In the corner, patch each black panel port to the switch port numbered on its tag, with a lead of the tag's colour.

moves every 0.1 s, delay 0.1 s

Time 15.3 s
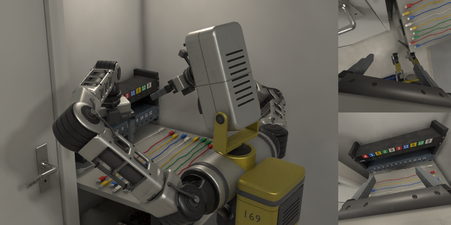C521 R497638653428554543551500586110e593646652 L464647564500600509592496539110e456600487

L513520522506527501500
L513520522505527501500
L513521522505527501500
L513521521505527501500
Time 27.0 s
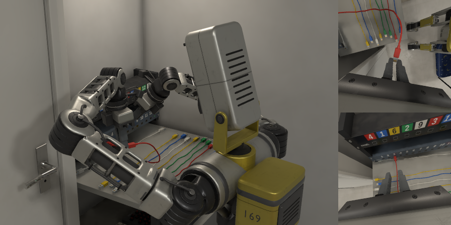C521 R475655637443576530546500589020e562648651 L472655581511599506551500414010e450610508

R532489479499473500500 L532506554500506500500e528502555
R530494481500473500500 L531506552501506500500e532505551
R529495481500473500500 L525505543501505500500e529507541
R528495481499472499500 L518503531501504500500e523507530
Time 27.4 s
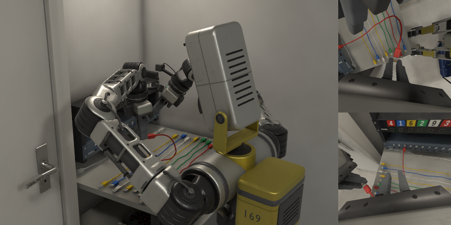C521 R490649628436576508512500599020e576649653 L485658603511599505543499410010e461611531

R527495481499472500500 L509501517
R524498482500474500500
R509510481500480500500 L500500500
R493523482500487499500
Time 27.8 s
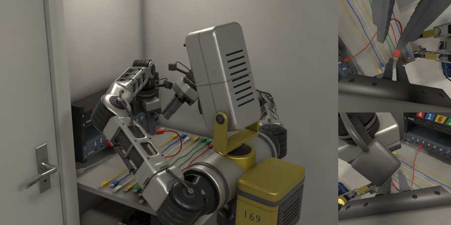C521 R501648621438576482472500596020e586651653 L490659612512599505540500408010e467613540

R486526487500493499500
R487520493
R492511497
R496504498500500500480
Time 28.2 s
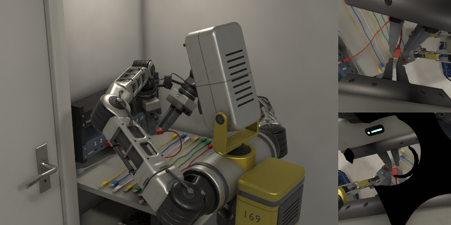C521 R497657615441577474460500592020e584656653 L490659612512599505540500408010e467613540

hold
R500500500
hold
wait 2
L500500500500500500510
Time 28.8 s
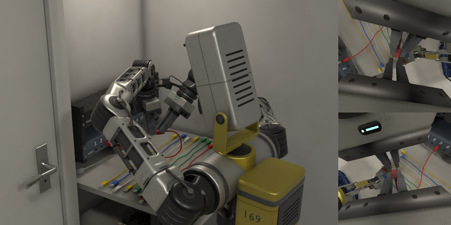C521 R496658615441577474460500592013e583656653 L490659612512599505540500408010e467613540

L500500500500500500508
hold
hold
R500500500 L494500498
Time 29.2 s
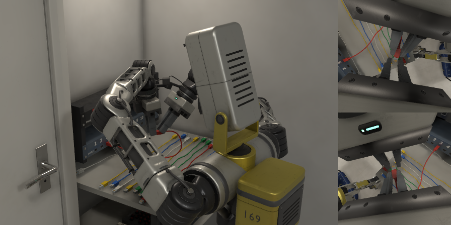C521 R496658614441577474460500592013e583656653 L490659612512599505540500408018e467613540

L484501494
R502495504500502500500 L472507491500497500500
R506485513500505500500 L463518491500491500500
R506481526500511500500 L458528493500485500500e479510485
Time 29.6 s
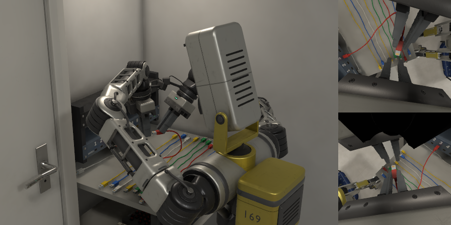C521 R497657615441577475461500592013e583656653 L484660610511599505541500409018e463614537

R500487539500520500500 L458535495500482500500e481512487
R496493547500526500500 L458537496500481500500e483514489
R494495550500529500500 L459538497500481500500
R494495550500529500500 L460537497500481500500
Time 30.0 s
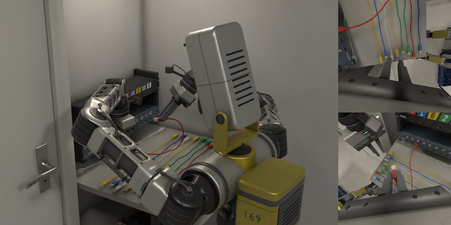C521 R498652627437577488481500598013e587653653 L468672607510599507559500419018e455620531

R495495550501529500500 L460537497500482500500
R493496551501529500500 L465532497500484501500
R490497552501529500500 L473525498500487501500
R483502549500524500500 L484515499500492500500e498505500
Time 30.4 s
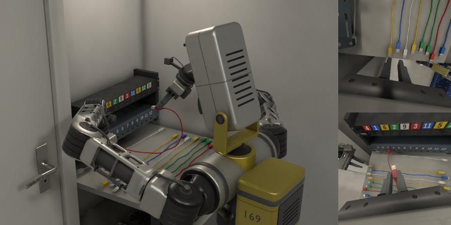C521 R494649652439577518529500596013e585650653 L450689605508599510580500441018e449628528

R473509543500516500500 L493507500500497500500
R465515535501508500500e472501500
R462517528501503501500e472502499 L500499500
R466515521e475502498
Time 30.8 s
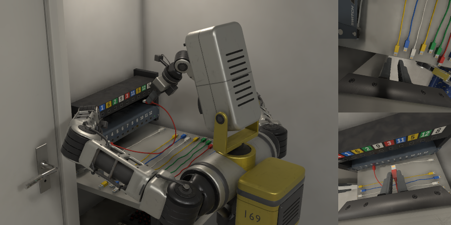C521 R484652670446577533552500585013e574650653 L445693605507599510585500447018e449629528

R474510515
R484503509
R492501503
hold
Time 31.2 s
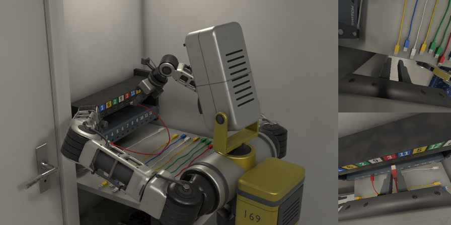C521 R473657677445577534553500585013e565650652 L445693605507599510585500447018e449629528

hold
hold
hold
R499499501
R496499502501500500500
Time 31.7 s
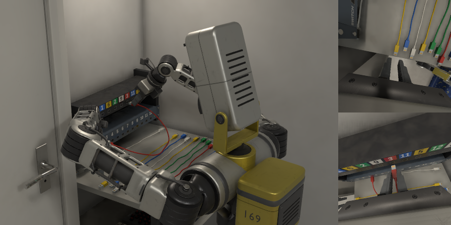C521 R472657677445576534553500585013e565650652 L445693605507599510584500447018e449629528

R494498503
R493499503
R494500504
R495500504
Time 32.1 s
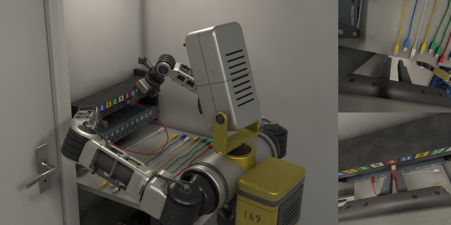C521 R470656678445576534553500585013e563650651 L445693605507599510584500447018e449629528

R495500504
R495500504
R495500503501500501500
R495500503
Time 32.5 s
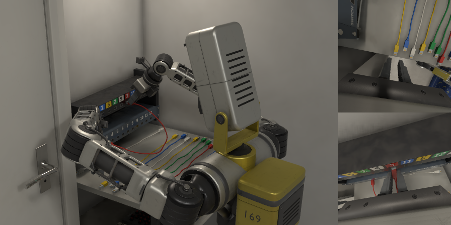C521 R468656679445577534552500585013e561649651 L446693605507599510584500446018e449629528

R494500504
R494500504
R494500504
R494500504
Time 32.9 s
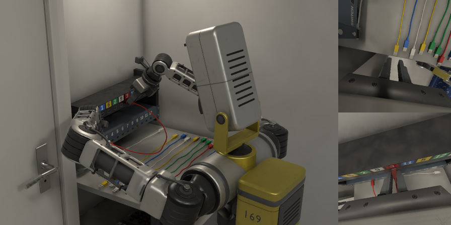C521 R468656680446577534552500585013e560649650 L446693605506599510584500446018e449629528

R494500504
R493500504
R493500505
hold
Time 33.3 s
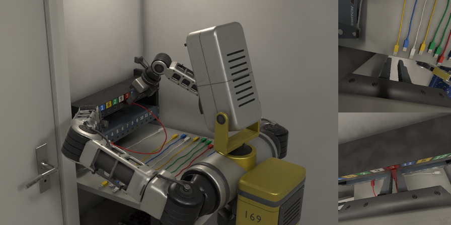C521 R467656680446577534552500585013e559649650 L446693605506599511584500446018e449629528

hold
R492500505
hold
R496500503
R500500500501500503510
R501500499501500502507
R501500499
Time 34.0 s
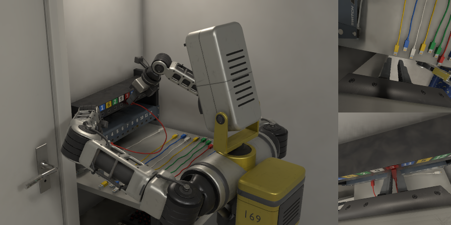C521 R467656680446577534552500585013e560649651 L446693605506599510584500447018e449629528

hold
R501499499
R508491495
R517481490500501500500
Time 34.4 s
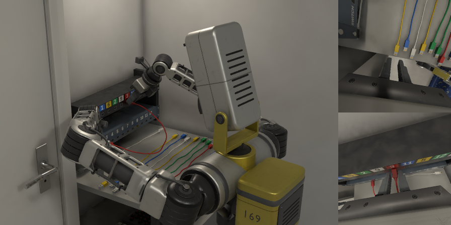C521 R468656680445576534552500585020e560650651 L445693605507599510585500447018e449629528

R528473490499505499500
R535473493499511499500
R533487503499519499500
R527502513500524499500
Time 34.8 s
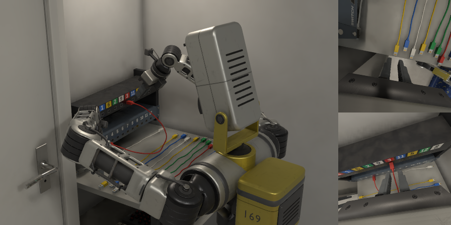C521 R478647676448576538559500581020e566646652 L445693605507599510584500446018e449629528

R522510519500527500500
R522511519500527500500
R522511519500527500500 L500500500
R522512519500527500500e499498500
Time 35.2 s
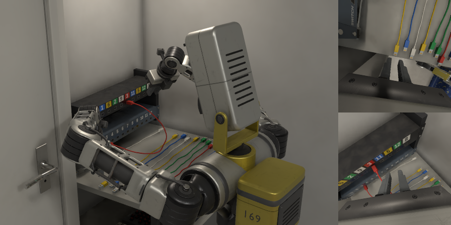C521 R489649683466577554585500553020e568646652 L445693605507599510584500447018e449629528

R521516519500527500500
R520521520500527500500
R517530519500527499500
R515537518500527499500
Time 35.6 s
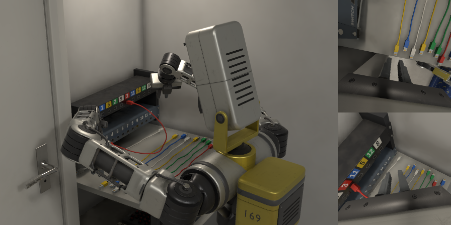C521 R497654690486577563598500521020e568647652 L445693605507599510584500447018e449629528

R513546518500526500500
R512552518500526500500
R511555518500526500500
R510554517500525500500e482516494
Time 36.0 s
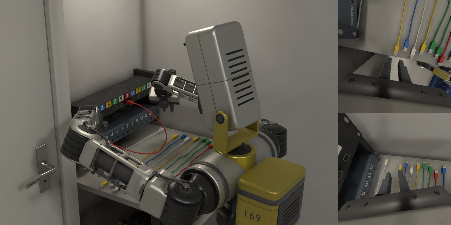C521 R504674699515577562597500477020e563654651 L446693605506599510584500446018e449629528

R508544513500520500500
R505531509501514500500
R502516504
R501505501500502500500
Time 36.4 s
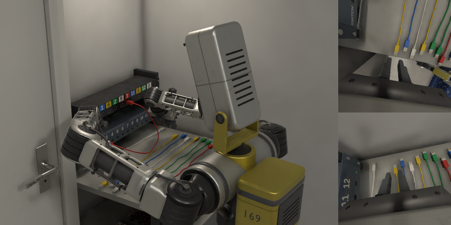C521 R507692705532577555587499450020e555660649 L445693605507599510584500446018e449629528

hold
hold
R499500500
hold
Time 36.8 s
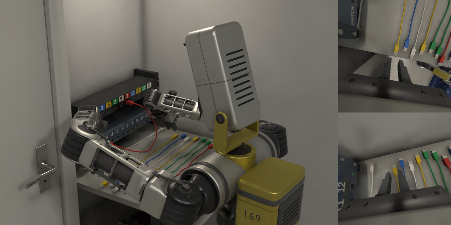C521 R507695705534577554585500447020e555661648 L445693605507599510584500447018e449629528

R501507503500499501500 L501505500
R504519508 L501515500500499500500
R506525510500499500500 L502523501
R505523509 L502525501500499500500
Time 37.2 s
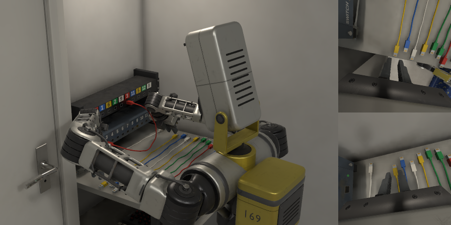C521 R508700708533577555585500448020e556662648 L446697605506599510585500447018e449630528

R503515506 L502522501500499500500
L501516501
R500501500 L500510500
L500504500
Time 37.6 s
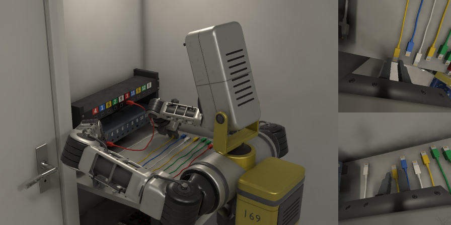C521 R509705710533577555586500448020e556665648 L446706606506599510585500448018e448635529

hold
R501500500500500500480 L500500500500500500482
hold
R500500500
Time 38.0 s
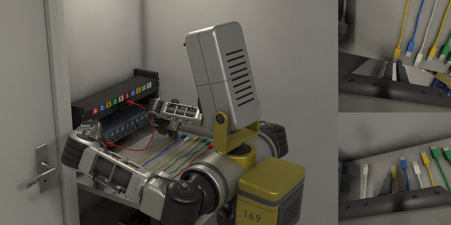C521 R509705710533577555586500448013e556665648 L446706606506599510585500448011e448636530

hold
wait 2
R502486497 L504486499
R507473493500499500500 L509472497e502481494
R518465486500495501500 L520463490500501500500e501474487
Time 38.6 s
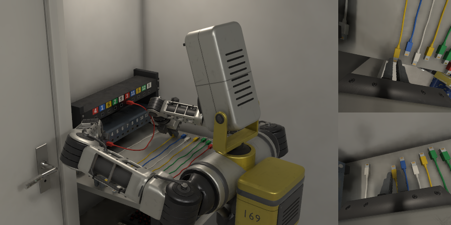C521 R510703709533577555586500448013e557664648 L447704605506599510586500448010e448635529

R529467479500492500500e548490511 L530463482e500471482
R536468471500489500500 L538464477500502500500e501470479
R538470466499486500500 L541465474500503500500e503471479
R527473465499481499500 L537467476499505499500e503477482
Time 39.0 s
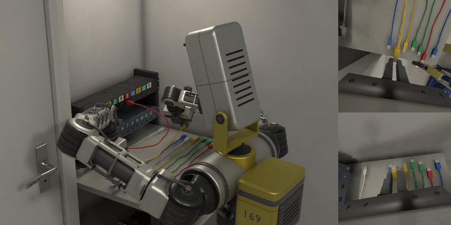C521 R522687699524577560592501461013e575660652 L461687598506599511584501446010e448623522

R510475464500476499500 L529469481499506499500e504482487
R491478466500473499500 L517475488500507499500e503488491
R479482470499472499500 L509479493500508500500
R472484472499472500500 L504481495500509500500
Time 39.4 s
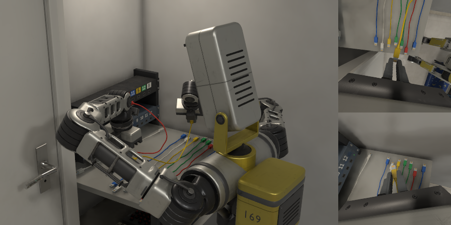C521 R525677684503576565600500496013e592657652 L471675591508599510579500439010e450614516

R472485472499472500500 L503482495500509500500
R472484472500472500500 L503481496500508500500
R472484473500472500500 L504481496500508500500
R472484473500472500500 L504481496500508500500
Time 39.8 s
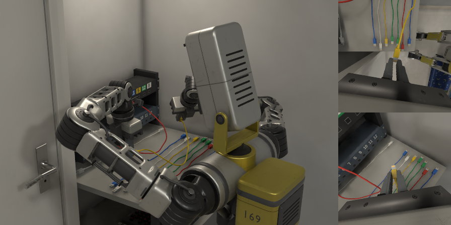C521 R514671674480577561595500531013e591655652 L473668589508599509572500430010e450612514

R472484472500473500500 L503482495499508500500
R472485473499473501500e493494501 L503482495499508500500e504492498
R471487475499473500500 L504482496500508500500
R466498483500476500500 L504483496500507500500
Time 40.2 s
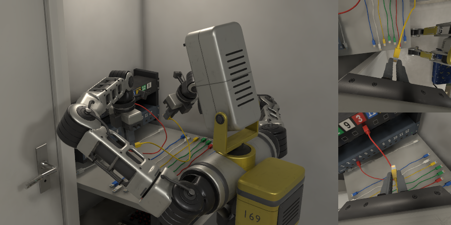C521 R501663661455577546572500570013e589654653 L474659587510599507562500421010e451610513

R460512493500480500500 L502487497500506500500
R462523504500488500500 L501492498500504500500
R468528512500495501500
R472531516
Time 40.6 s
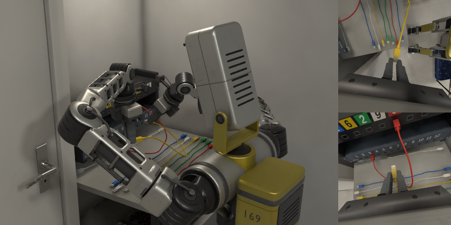C521 R487667658446577533553500585013e581656653 L475654586510599507556500417010e452608513

R473532518
R474531518
R475529518
R478522516
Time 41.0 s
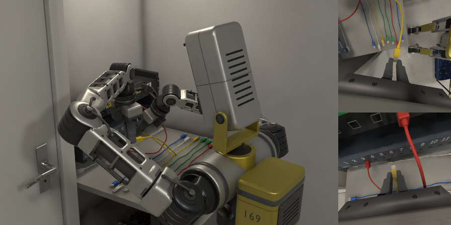C521 R475680665445577533552501586013e574662652 L476654586510599507555500417010e452608512

R481513513
R489505508
R496501503
hold
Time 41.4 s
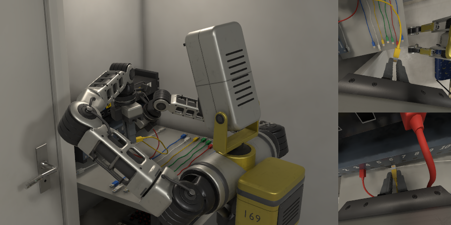C521 R467687670445577533552501585013e567664651 L475654586510599507555500417010e452608512

hold
hold
hold
hold
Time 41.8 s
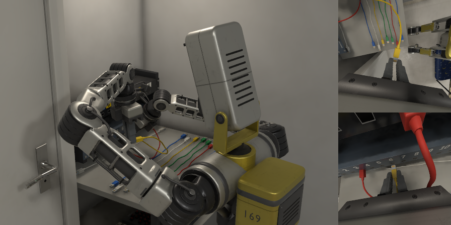C521 R467687670445577533552501585013e567664651 L476654586510599507555500417010e452608512

hold
R498500501
R495501503501500501500
R492501505
R492501505501500500500
R492499504
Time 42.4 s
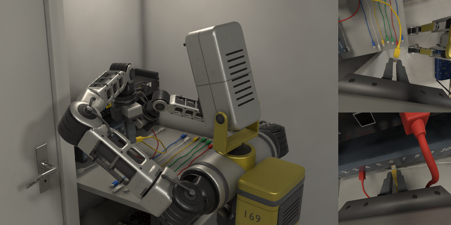C521 R466687671444576534552500585013e566664651 L476654586510599507555500417010e452608512

R493500505
hold
R495500504
R494500504
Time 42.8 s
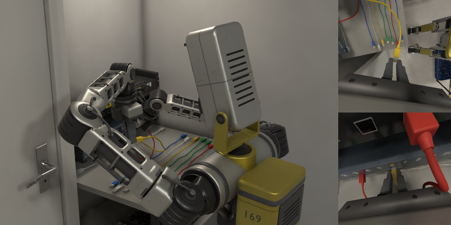C521 R464687672445577534552500585013e563664650 L476654585510599507555500417010e452608512

R493500505
hold
R493500505
R493500505
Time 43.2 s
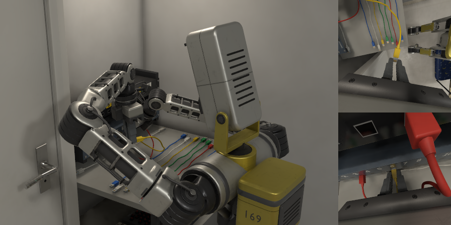C521 R463687672446577533552500585013e562664650 L476654585510599507555500417010e452608512

R493500505
R493500505
R493500505
hold
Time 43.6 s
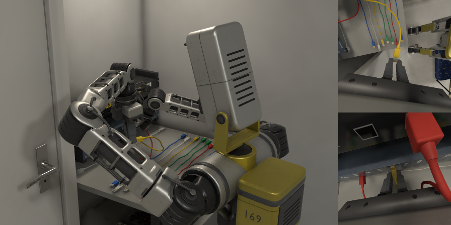C521 R463687673446577533552500585013e562664650 L476654585510599507555500417010e452608512

hold
R492500505
hold
R496500503
R500500500502500503510
R501500499501500502507
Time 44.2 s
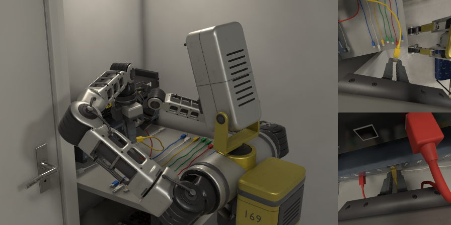C521 R463687673446577533552500585014e562664650 L476654585510599507555500417010e452608512

hold
R501500500
R502499500
R507489496
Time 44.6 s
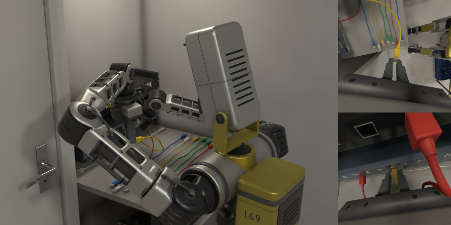C521 R463687672445576534552500585020e563664650 L475654586510599507555500417010e452608512

R514478490
R523465485500500499500
R530457482499500499500 L501500502
R533453479 L508502513500503500500
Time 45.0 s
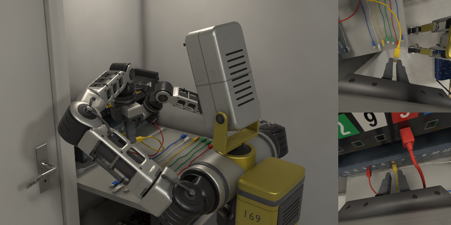C521 R470676668445576534552500585020e567661651 L476654586510599507555500417010e452608512

R534454477 L516505527500506500500
R535457473500495499500 L523509542500509500500e520504543
R534461468500490499500 L527511549500510500500e527507549
R529471463500482500500 L525509544501509500500e527508543
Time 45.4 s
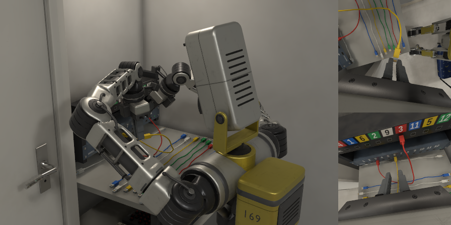C521 R483659659444577532550500587020e575654653 L481656596511599505549499413010e457610524

R523482459499476500500e522493500 L519507533501506500500
R519489457499473499500 L509503518501503500500
R516493458500472500500
R515495459500472500500
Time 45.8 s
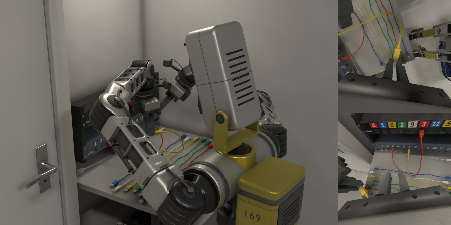C521 R495649641437577511516499599020e583651653 L489659611511599505540500408010e466612538

R515495460499472500500
R514495460499472499500 L500500500
R511498461500474499500
R499511465500480500500
